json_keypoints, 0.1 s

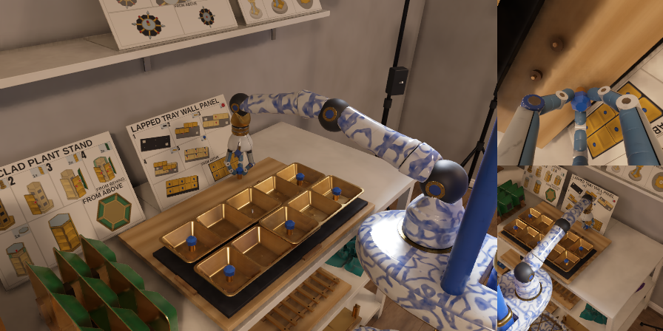R 706 82 61, 1 1 -100, 99 17 1, 24, tips 0 -18 147, 18 10 146, -19 12 146. Base. Camera -181 977 810, 59 -63 -50, -72 -69 1
{"arm": {"points": [704.6, 81.4, 181.4, 684.0, 78.2, 61.1, 727.8, 85.8, 61.7], "thumb": [0.0, -18.2, 146.8], "index": [17.7, 10.3, 146.4], "middle": [-18.7, 11.6, 146.4]}, "base": [0.0, 0.0, 0.000]}

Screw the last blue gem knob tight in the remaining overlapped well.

{"arm": {"points": [701.0, 81.4, 206.9, 687.7, 79.5, 86.8, 716.8, 84.6, 87.1], "thumb": [0.0, -7.3, 142.0], "index": [5.8, 3.3, 140.5], "middle": [-5.3, 3.0, 139.7]}, "base": [0.0, 0.1, 0.000]}
